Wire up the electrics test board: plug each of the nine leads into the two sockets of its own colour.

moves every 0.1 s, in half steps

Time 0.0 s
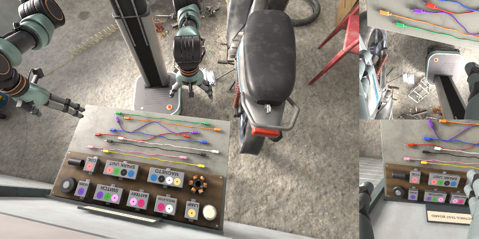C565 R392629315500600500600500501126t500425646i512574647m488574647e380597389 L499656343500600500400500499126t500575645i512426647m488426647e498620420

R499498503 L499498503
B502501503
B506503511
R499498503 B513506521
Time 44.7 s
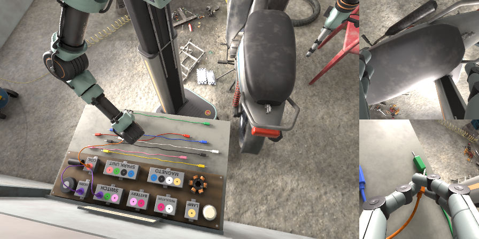C565 R415703343452565559548463580000t500494643i512499642m488513647e403610350 L628656399500600500436500423126t500575645i512426647m488426647e569620447

R497434499456506515500t500506497i500500501m500484493
R500418494439512520500t500507497i500499500
R500410485431518523500t500511495i500497498m500482492
R501408463427522522500t500514493i500494496m500480491
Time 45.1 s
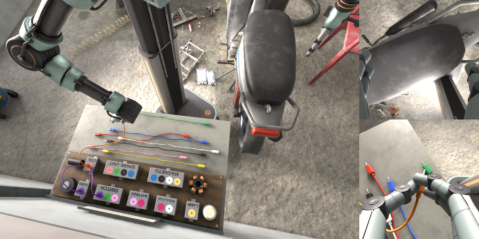C565 R415687340446577534557503582000t500492644i512500643m488512647e389595349 L628656399500600500436500423126t500575645i512426647m488426647e569620447

R501418442426526518500t500517491i500492496m500478490
R501438414422530515500t500519489i500491495m500476488
R499466397425534510500t500521488i500489494m500474487
R498486385423538502500t500522487m500473486
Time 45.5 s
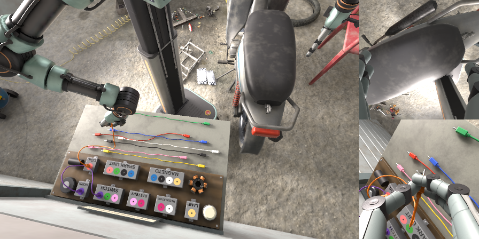C565 R414674320441580499570553549000t500494643i512498642m488513647e385582335 L628656399500600500436500423126t500575645i512426647m488426647e569620447

R496498381424538493500i500489494m500472486
R495506382423540485500t500517491i500493496m500476488
R491514390427540477500
R487526402430540469500t500519489i500491495m500474487
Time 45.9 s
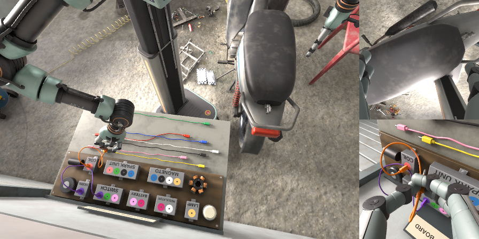C565 R413677294446579472583555495000t500493644i512498642m488513647e388577324 L628656398500600500436500423126t500575645i512426647m488426647e569620447

R486538420436538467500t500522487i500489493m500472485
R485544446445532468500
R484542470457524472500
R485536484471514481500i500490494
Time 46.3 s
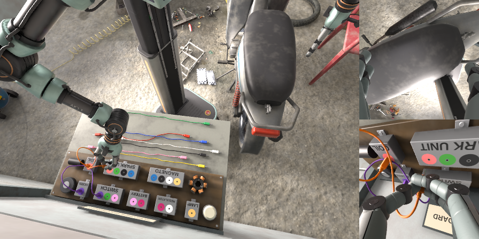C565 R410686283454576454587529461000t500494643i512498642m488513647e387583332 L627656399500600500436500423126t500575645i512426647m488426647e569620447

R491528493485506489500
R497516497t500519489i500491495m500473486
Rt500514494i500496498m500478490
Rt500508497i500500501m500482492
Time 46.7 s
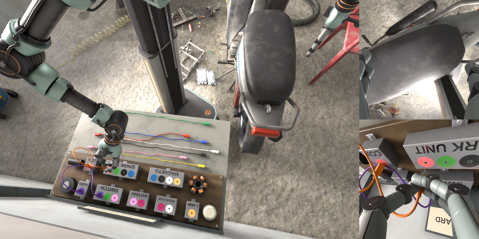C565 R410689282456576452588525459000t500493644i512498642m488513647e387587337 L628656399500600500436500423126t500575645i512426647m488426647e569620447

Rt500507497i500501500m500483493
hold
Ri500499499
R500498504
hold
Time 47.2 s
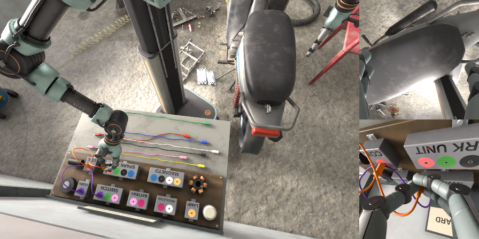C565 R410689282456576452588525459000t500492645i512500643m488512647e387587337 L628656399500600500436500423126t500575645i512426647m488426647e569620447

hold
hold
R499500503497502499500
R499504503497502497500
R501508502497500497500
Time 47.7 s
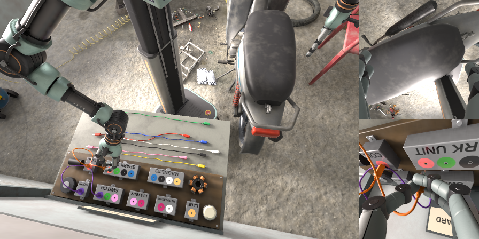C565 R410689282456575451588524458000t500492645i512500643m488512647e387588338 L628656398500600500436500423126t500575645i512426647m488426647e569620447

R501508502
R501508502
R501508502
R498508501
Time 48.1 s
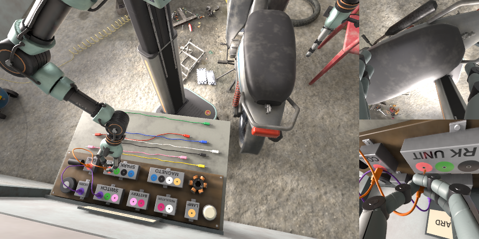C565 R410691282457575450588523458000t500492645i512500643m488512647e388590340 L628656399500600500436500423126t500575645i512426647m488426647e569620447

R498508501
R499508503
R499512503t500510495i500498499m500483492
R496514501t500513494i500496498m500481491
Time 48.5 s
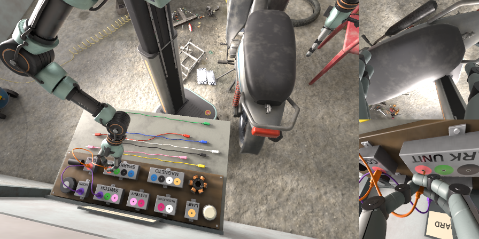C565 R410692282457575450588523458000t500492644i512499643m488511647e389592342 L628656399500600500436500423126t500575645i512426647m488426647e569620447

R494516500t500516492i500494497m500479490
R493520498t500519490i500492495m500478489
R492522497t500523487i500491495m500478490
R496500495t500526485i500490494m500476489
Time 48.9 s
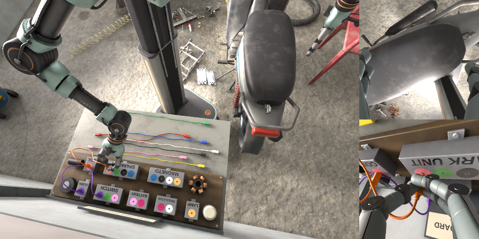C565 R411694283457575449588523458000t500492644i512497642m488511646e390594344 L628656399499600500436500423126t500575645i512426647m488426647e569620447

Rt500525485
R497494497500500500500m500473487
Rt500522486i500490494m500471485
hold
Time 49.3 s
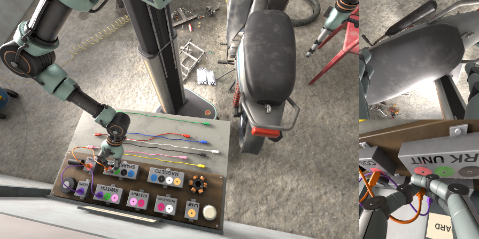C565 R410694282456575450588523458000t500494643i512497642m488513648e389593342 L627656398500600500436500423126t500575645i512426647m488426647e569620447

hold
Rt500518489i500493496m500474487
R500498500t500515492i500495498m500476489
R500496500t500510496i500499500m500481492
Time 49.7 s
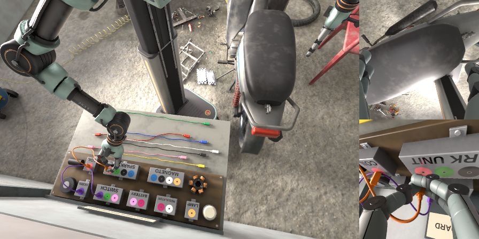C565 R410693282456575450588523458000t500494643i512498642m488513648e389593342 L628656399500600500436500423126t500575645i512426647m488426647e569620447

R498490501t500508497i500501501m500483493
R499488503
R499488503
hold
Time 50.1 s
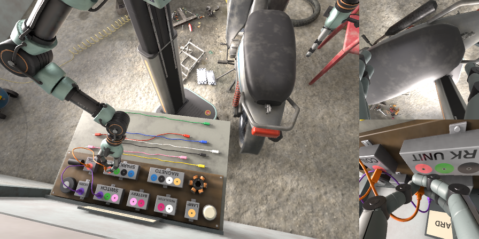C565 R410692282457575450588523458000t500493645i512499643m488513648e388591341 L628656399500600500436500423126t500575645i512426647m488426647e569620447

hold
hold
hold
hold
R499498503503500492500
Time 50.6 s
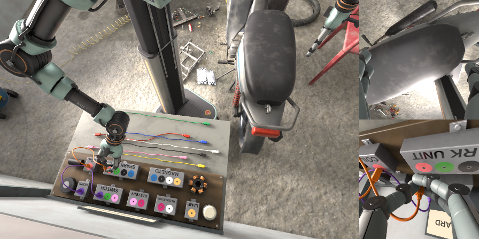C565 R410691282457575450588522458000t500493645i512499643m488513648e388591341 L628656399500600500436500423126t500575645i512426647m488426647e569620447

R496498501509500484500
R496498501513500478500
R496500501515500477500
R496502501511500483500
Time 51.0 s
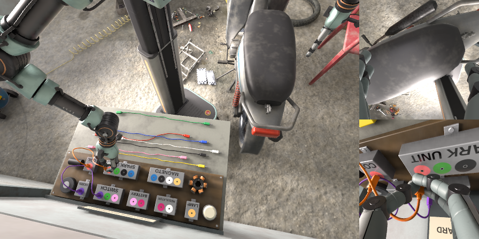C565 R410692282468584456590514459000t500493645i512499643m488513648e386579330 L628656399500600500436500423126t500575645i512426647m488426647e569620447

R499504503505500491500
R500504504
R499504503
R498506501t500511495i500498499m500481492
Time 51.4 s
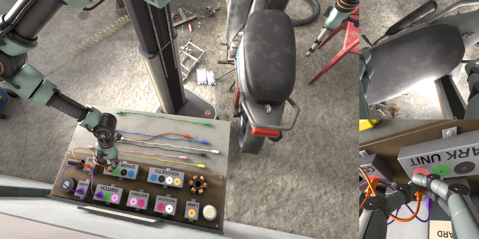C565 R410693282471586458591511460000t500493645i512499643m488513648e386578328 L628656399500600500436500423126t500575645i512426647m488426647e569620447

R498508501t500513493i500496498m500479490
R498498501t500517491i500493496m500477489
Rm500476488
hold
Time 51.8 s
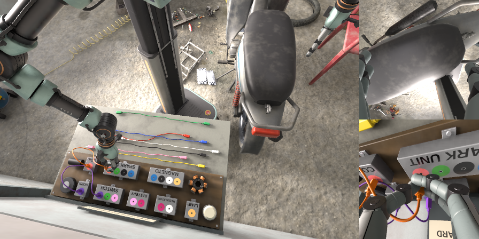C565 R410693282471586458591511460000t500493644i512498642m488512647e386578328 L628656399500600500436500423126t500575645i512426647m488426647e569620447

Ri500494497
R496500501
hold
R498498501t500520488i500491495m500473486
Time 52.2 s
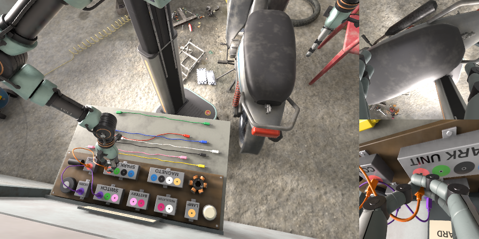C565 R410693282471586458591511460000t500493644i512498642m488512647e386578328 L628656399500600500436500423126t500575645i512426647m488426647e569620447

R498494501t500523487i500489494m500471485
R498492501
R499488503t500517491i500495497m500475488
R499488503t500511495i500499499m500480490
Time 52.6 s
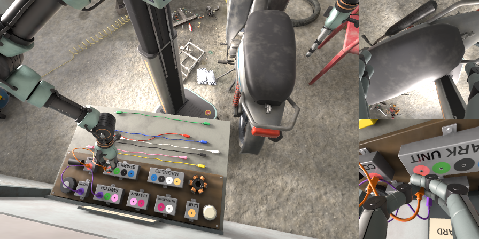C565 R410691282471586458591511460000t500493644i512497642m488512647e386576326 L628656398500600500436500423126t500575645i512426647m488426647e569620447

Rt500508497i500501501m500482492
R501496502
Rt500509496
hold
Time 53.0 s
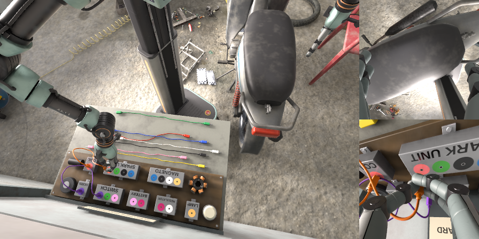C565 R410691282471586458591511460000t500492645i512498643m488512647e386574325 L628656399500600500436500423126t500575645i512426647m488426647e569620447

R499498503502500499500
R498498501507500497500
R498500501515500494500
R499500498519500493500
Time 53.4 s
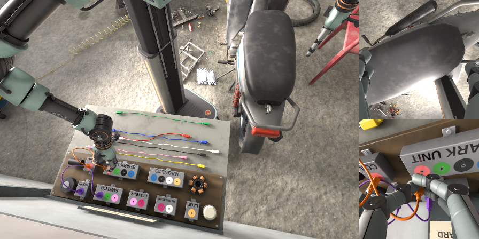C565 R410691282473590465591512461000t500492645i512498643m488512647e388571320 L628656399500600500436500423126t500575645i512426647m488426647e569620447

R499500498517500493500
R498502501511500496500
R499504503
R499506503
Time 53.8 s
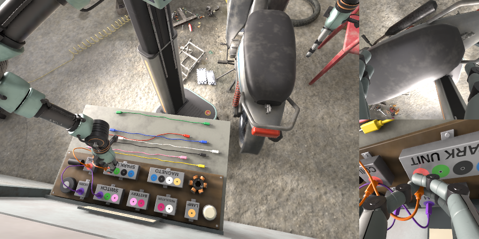C565 R410692282476593471591512461000t500492645i512498643m488512647e390567314 L628656398500600500436500423126t500575645i512426647m488426647e569620447

R500506504
R499506503
R498504501
R500504500
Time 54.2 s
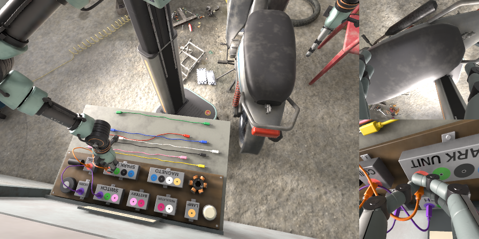C565 R410693282476593471592512461000t500492645i512498643m488512647e389570318 L628656399500600500436500423126t500575645i512426647m488426647e569620447

hold
hold
hold
R499500503
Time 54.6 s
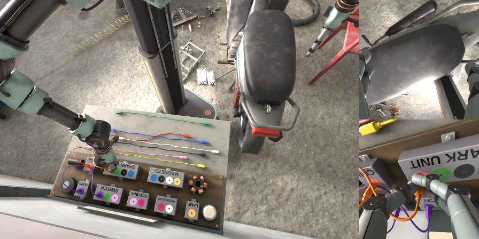C565 R410694282476593471592512461000t500492645i512498643m488512647e389571318 L628656399500600500436500423126t500575645i512426647m488426647e569620447

R499504503
R496506501
R496508501t500512494i500497498m500480490
R496510501t500515492i500495497m500477489
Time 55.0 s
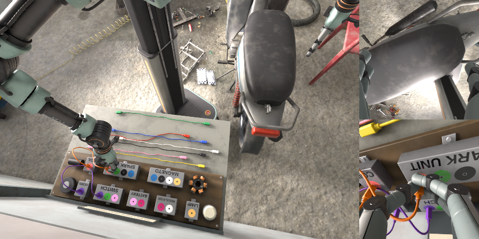C565 R410695282476593471592512461000t500492645i512498643m488512647e388573321 L628656399500600500436500423126t500575645i512426647m488426647e569620447

R496510501t500517491i500493496m500475488
R494510502t500520489i500492495m500474486
R494510502t500522487i500490494m500471484
R494512502t500523487i500489494
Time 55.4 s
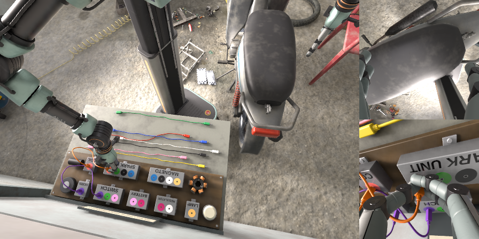C565 R410696282476592470592512462000t500493644i512497642m488512647e388575323 L628656399500600500436500423126t500575645i512426647m488426647e569620447

Rt500522487i500490494
Rt500525484m500474488
hold
hold
R496504501t500513494i500495498m500486495
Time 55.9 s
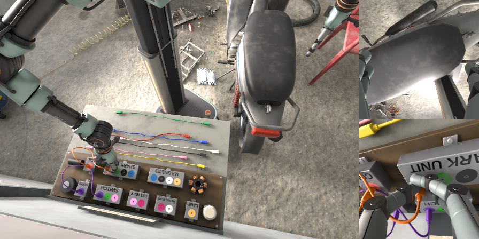C565 R409696282476592470592512462000t500494644i512496641m488513647e387576323 L628656399499600500436500423126t500575645i512426647m488426647e569620447

R499500503t500499500i500500501m500499500
R499498503t500498500i500501500m500501500
Rt500497500i500503500m500502500
R500496504t500497500i500504500m500503500
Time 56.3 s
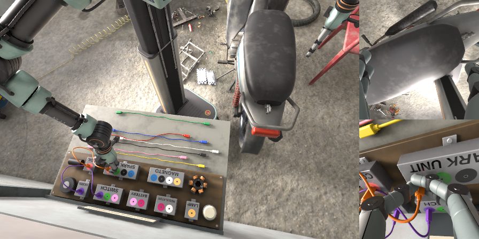C565 R410696282476593471592512461000t500491644i512498642m488515648e388574322 L628656398500600500436500423126t500575645i512426647m488426647e569620447

R503490507t500492500i500513502m500507499
R512480515t500490501i500518504m500508499
R524470523501502502500i500516504m500505499
R542462537500508504500t500495501i500511503m500500499
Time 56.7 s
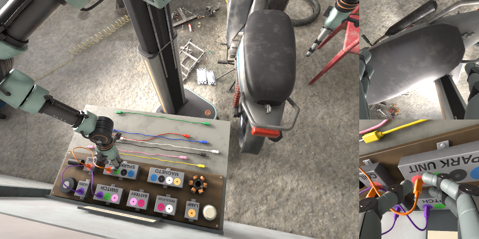C565 R413691286475592471591513460019t500482645i512514645m488522647e389570318 L627656399500600500436500423126t500575645i512426647m488426647e569620447

R561460551498514507500i500506502m500498500
R580462567496522506500i500504501
R591466578496528500500t500499500
R598472586496526489500
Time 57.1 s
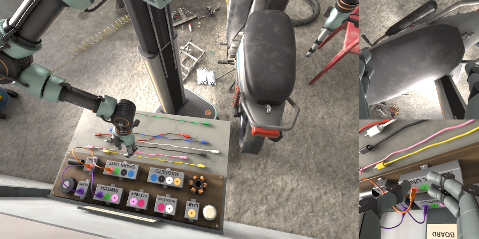C565 R428685297469591473584514448022t500480645i512519647m488520647e387581328 L628656398500600500436500423126t500575645i512426647m488426647e569620447

R600478585498522479500
R601484583500518468500
R599490577503514458500
R600494579506512448500
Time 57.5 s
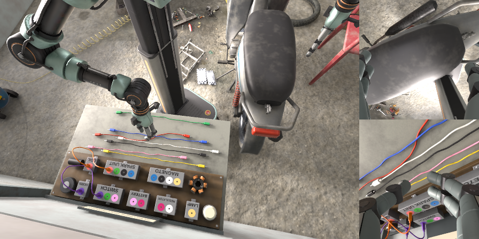C565 R450681314485596477577496436023t500480645i512519647m488520647e389595351 L628656399500600500436500423126t500575645i512426647m488426647e569620447

R600498579508512443500
R601500577511510440500
R602502574513510439500
R606504568516512438500
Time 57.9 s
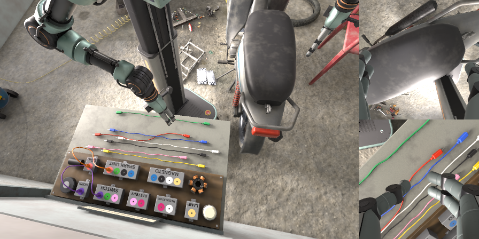C565 R476681332529594484562468428023t500480645i512519647m488520647e391597372 L628656399500600500436500423126t500575645i512426647m488426647e569620447

R610508562518512437500
R614510545518514441500
R617518531519518445500
R609536505520522451500
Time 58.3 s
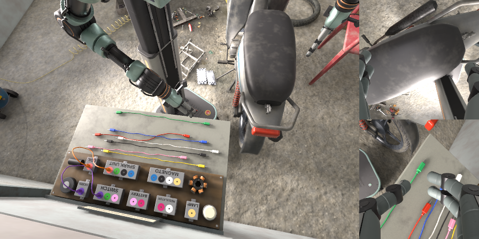C565 R501684340563577489537458417023t500480645i512519647m488520647e404604390 L628656399500600500436500423126t500575645i512426647m488426647e569620447

R594556483518524459500
R561570476516524470500
R527572481512522480500
R506558489506516489500
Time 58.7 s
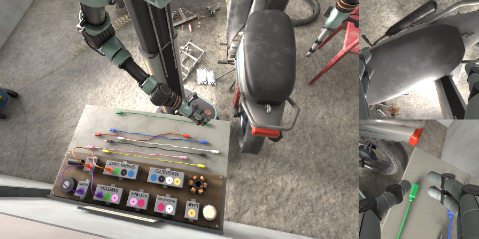C565 R513696336574565485516460410023t500480645i512519647m488520647e417615387 L628656399500600500436500423126t500575645i512426647m488426647e569620447

R499540496502510495500
R496520501
hold
hold
hold
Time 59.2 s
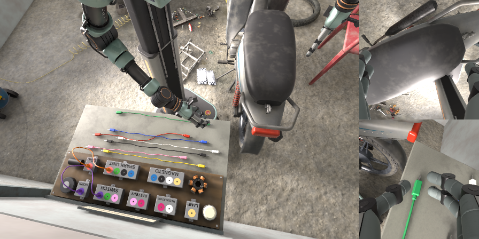C565 R513702335575564482511461409023t500480645i512519647m488520647e420617386 L628656399500600500436500423126t500575645i512426647m488426647e569620447

hold
hold
R497498499
hold
hold
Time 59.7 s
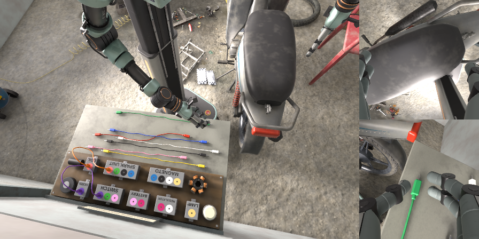C565 R513701335575564482511461409023t500480645i512519647m488520647e420617386 L628656399500600500436500423126t500575645i512426647m488426647e569620447

hold
R500512500t500505500i500495500m500495500
R500524500499498503500
R500524500i500495500m500495500
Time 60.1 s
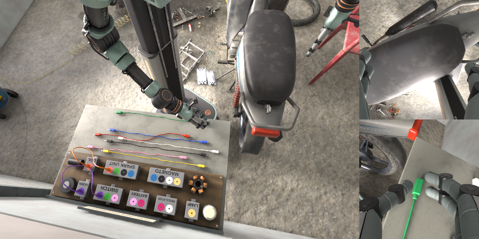C565 R513704335575564483512461409017t500483645i512516647m488517647e421618385 L628656399500600500436500423126t500575645i512426647m488426647e569620447

R498516501t500505500i500495500m500495500
R498510501t500505500i500495500m500495500
R496506501t500504500i500495500m500495500
R498504501t500504501i500494500m500495500
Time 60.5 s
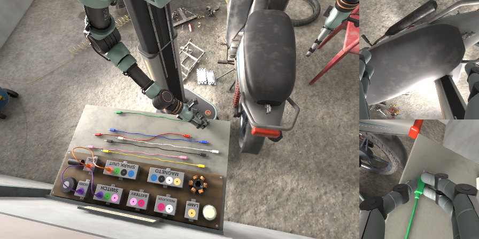C565 R513706335575564483513461409006t500489645i512511647m488513647e422619384 L628656399500600500436500423126t500575645i512426647m488426647e569620447

R498504501t500498501i500494500m500499500
Rt500499501i500497500m500497499
Rt500509495i500493496m500489495
Rt500519490i500486492m500481491
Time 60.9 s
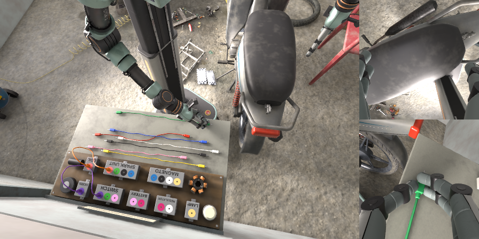C565 R513707335575564483513461409000t500491644i512504645m488512647e422619384 L628656399500600500436500423126t500575645i512426647m488426647e569620447

Rt500526484i500481489m500475488
Rt500523486i500485492m500475488
Rm500474487
hold
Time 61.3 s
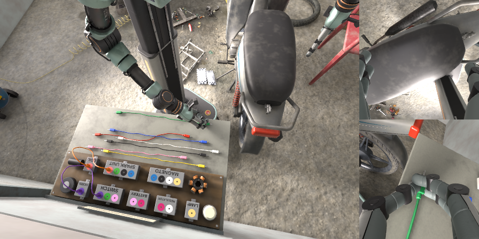C565 R513707335575564483513461409000t500494643i512498642m488513647e422619384 L628656399500600500436500423126t500575645i512426647m488426647e569620447

Rm500473487
R497498499
R495484498
R491464495498500501500t500520489i500490494m500475488
